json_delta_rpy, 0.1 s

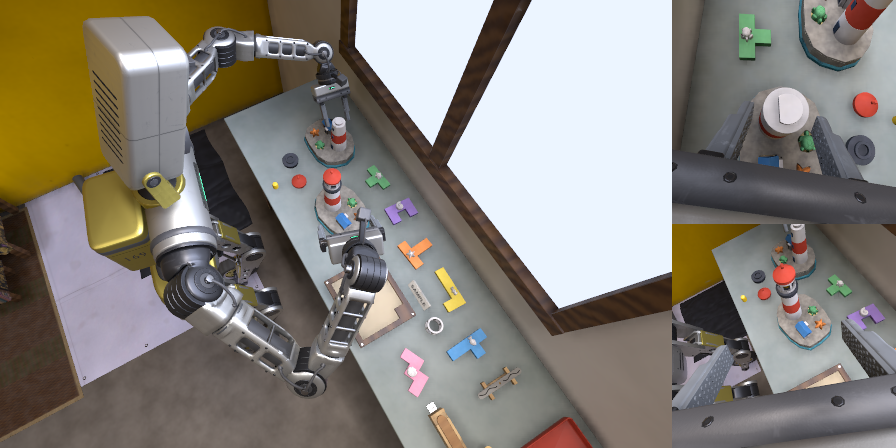R 392 -167 360, 10 73 -67, 99 -14 0, 110. L 527 269 158, 2 -60 -80, -100 -4 0, 60. Base. Camera 253 -471 1175, 13 36 -92, 94 -34 0

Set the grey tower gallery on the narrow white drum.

{"left": {"position": {"x": -4.8, "y": 7.6, "z": 10.3}, "rotation": {"roll": 0.6, "pitch": 0.7, "yaw": 1.2}, "grip": 0.62}}
